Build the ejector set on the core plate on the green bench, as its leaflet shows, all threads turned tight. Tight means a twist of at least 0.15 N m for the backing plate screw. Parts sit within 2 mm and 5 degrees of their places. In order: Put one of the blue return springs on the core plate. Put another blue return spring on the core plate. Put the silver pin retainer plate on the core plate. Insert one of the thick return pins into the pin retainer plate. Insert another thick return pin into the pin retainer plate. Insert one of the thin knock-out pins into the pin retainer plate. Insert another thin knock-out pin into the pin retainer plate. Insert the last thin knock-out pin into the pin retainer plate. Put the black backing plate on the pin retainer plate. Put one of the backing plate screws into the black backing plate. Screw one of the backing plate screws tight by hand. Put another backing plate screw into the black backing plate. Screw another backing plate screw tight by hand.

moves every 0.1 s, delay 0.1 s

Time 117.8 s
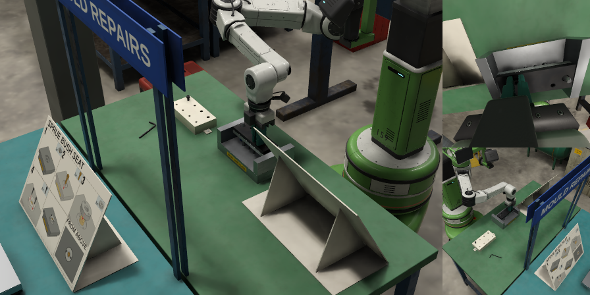C537 R519787627500600500452500588011e494712708

R500500500500554500500e500497501
R500500500499554500500
R500500500500554500500e500498501
R500500500500550500510
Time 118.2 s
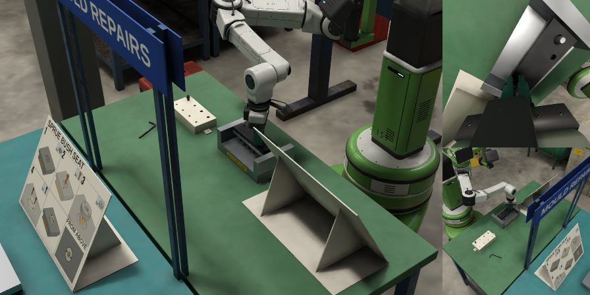C537 R519787627500600500530500595011e495711708

R500500500500534500507
R500500500500517500500
hold
hold
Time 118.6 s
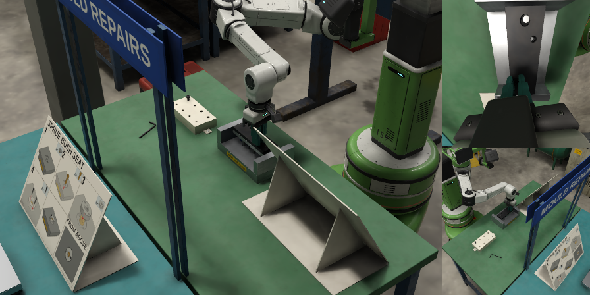C537 R519787627500600500574500568017e495711708

hold
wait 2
R500500500500478500500e500498500
R500500500500455500500
R500499500500447500500e500500500
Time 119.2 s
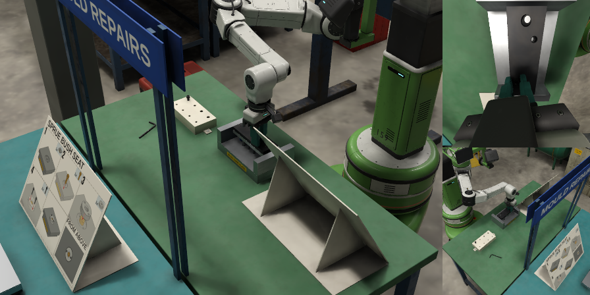C537 R519787627500600500565500576018e495711708

R500500500500447500500
R500499500500446500500e500501500
R501500500500446500500
R501500500500446500500e500500500
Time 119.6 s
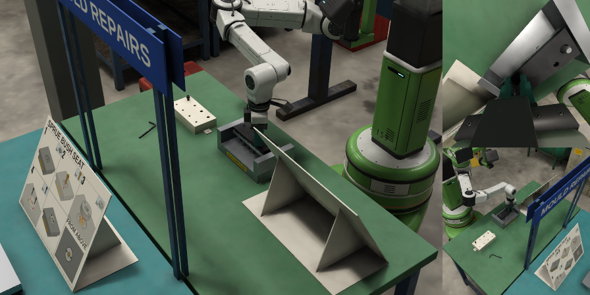C537 R519787627500600500491500600018e495712708

R500500501500446500500
R500499501500446500500
R500500500500446500500e500500500
R500500500500446500500
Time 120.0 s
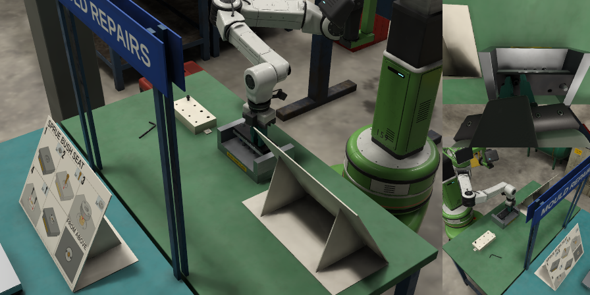C537 R519787627500600500422500563018e494713708

R500499500500446500500
R500500500500446500500e500501499
R500500500500446500500
R500499500500446500500
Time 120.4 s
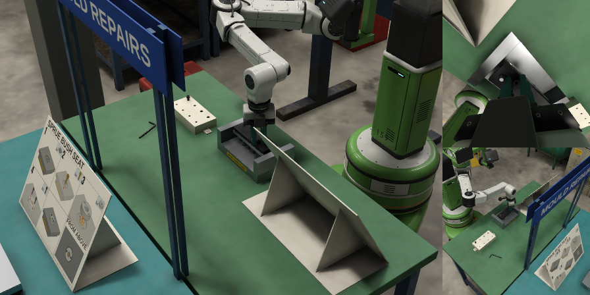C537 R519787627500600500401500487018e494713708

R500500500500446500500e500501499
R500500500500446500500
R500499500499446500500e500500501
R500500500499446500500
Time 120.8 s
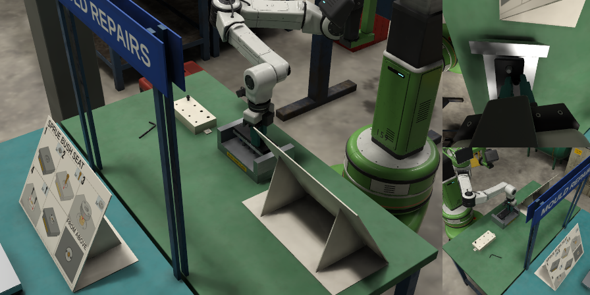C537 R519787627500600500441500419018e494714708

R501500500500446501500e500500499
R501500500500446501500
R500499500500446500500e500500500
R500499501500446500500
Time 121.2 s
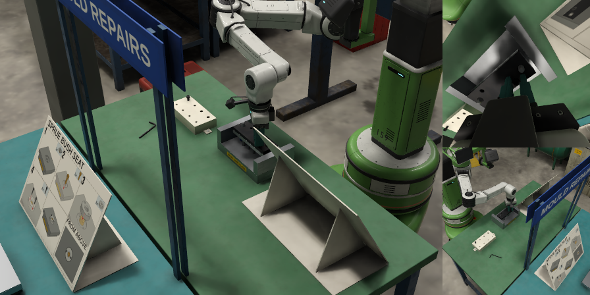C537 R519787627500600500517500401018e494714708

R500499500500446500500e500500500
R500500500500446500500
R500500500500450500482e500500500
R500500500500466500500
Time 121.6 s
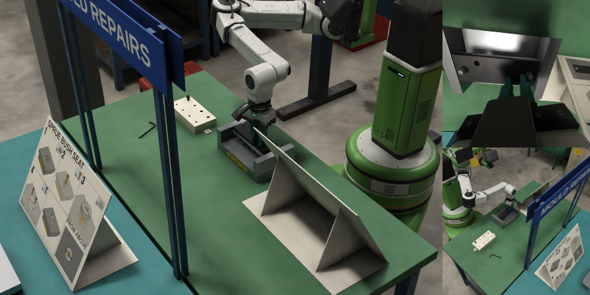C537 R519787627500600500583500444018e494715708

R500499500500483500500
hold
hold
hold
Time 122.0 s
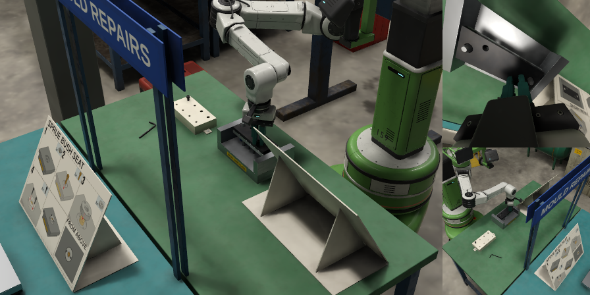C537 R519787627500600500597500474012e494715708

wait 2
R500500500500522500500
R500500500500545500500e500499500
R500500500500553500500
R500500500500553500500e500497501
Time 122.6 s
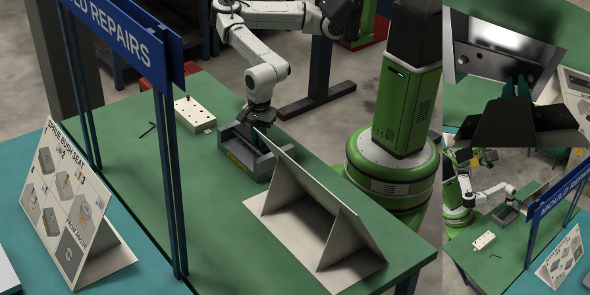C537 R519787627500600500583500444011e494715708

R500500500500554500500
R500500500500554500500
R500500500500554500500e500497501
R500500500500554500500
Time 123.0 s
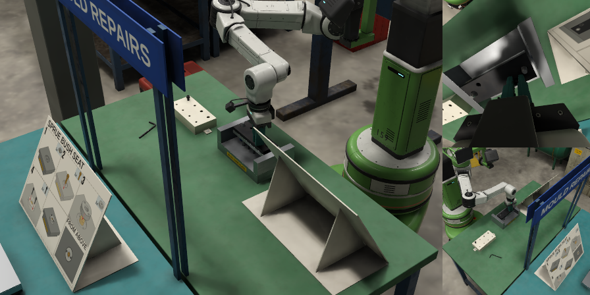C537 R519787627500600500518500402011e494715708

R500500500500554500500
R500500500500554500500e500499500
R500500500500554500500
R500500500500554500500e500499500
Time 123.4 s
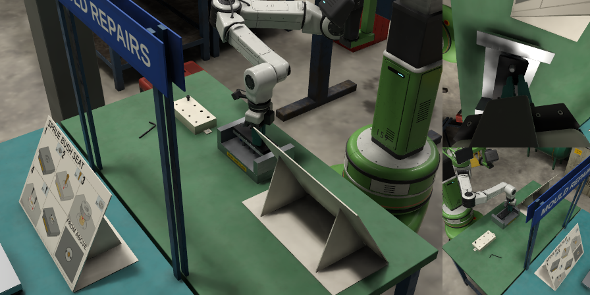C537 R519787627500600500442500419011e494714708

R500500500500554500500
R500500500500554500500e501497498
R500500500500554500500
R500500500500554500500
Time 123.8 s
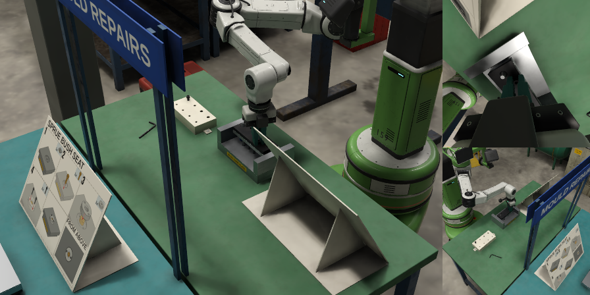C537 R519787627500600500401500486011e494713708

R500500500500554500500e500498500
R500500500500554500500
R500500500500554500500e500496501
R500500500500554500500
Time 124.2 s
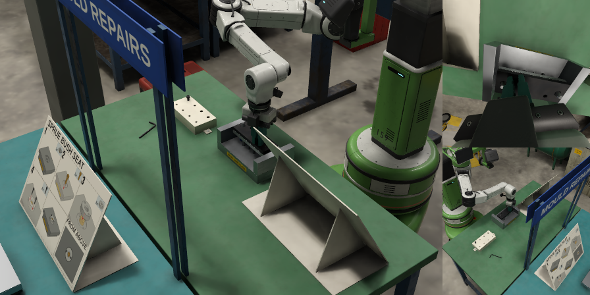C537 R519787627500600500421500562011e494713708

R500500500500554500500
R500500500500554500500e500497501
R500500500500554500500
R500500500500554500500
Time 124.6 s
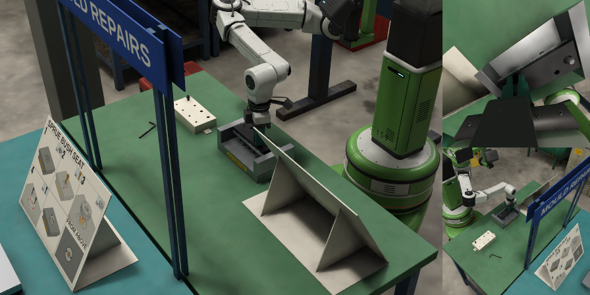C537 R519787627500600500490500599011e494712708

R500500500500554500500e500498501
R500500500500551500510
R500500500500534500507
R500500500500516500500
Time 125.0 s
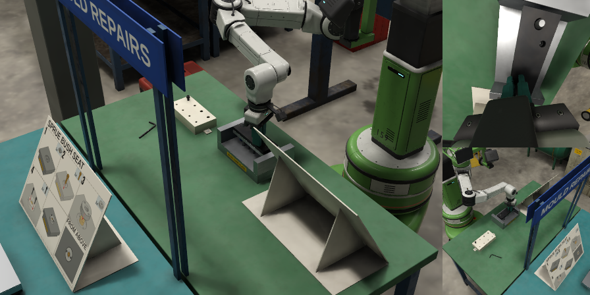C537 R519787627500600500564500577011e495711708

R500499500500506500500
hold
hold
R500500500
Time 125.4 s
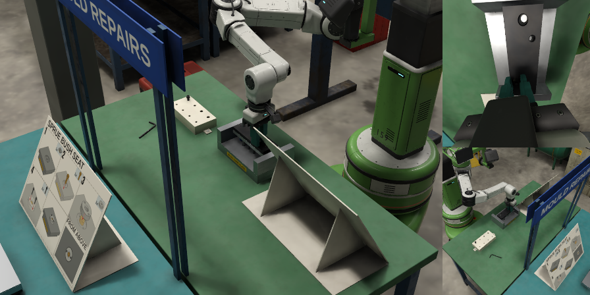C537 R519787627500600500575500567018e495712708

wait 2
R500500500500477500500e500498500
R500500500500455500500
R500499500500447500500
R500500500500446500500e500501500
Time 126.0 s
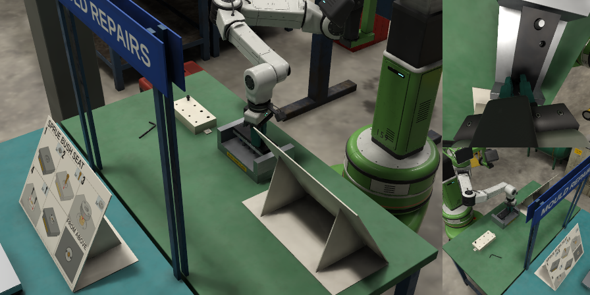C537 R518787627500600500557500582018e494712708

R500500500500446500500
R501499500500446500500e500500500
R500499500500446500500
R500499501500446500500e500499501
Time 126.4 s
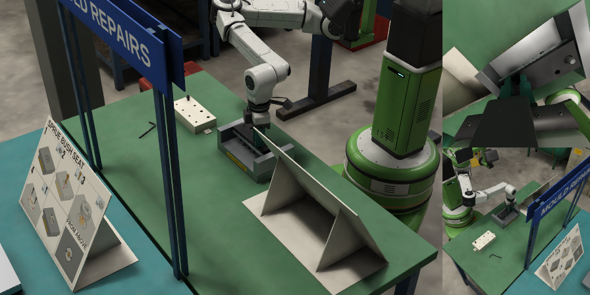C537 R519787626500600500471500596018e494712708

R500500501500446500500
R500500500500446500500
R500500500500446500500e500501499
R500500500500446500500
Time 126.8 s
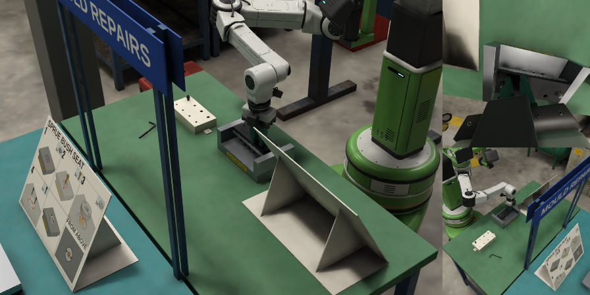C537 R519787627500600500411500546018e494713708

R501500500500446500500e500501499
R500500500499446500500
R500499500499446500500e500500501
R500500500500446500500
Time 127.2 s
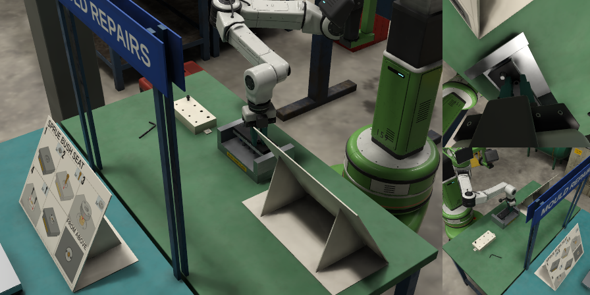C537 R519787627500600500406500467018e494714708

R501500500500446501500e500498500
R500500500500446501500
R500499500500446500500
R500500500500446500500e500501500
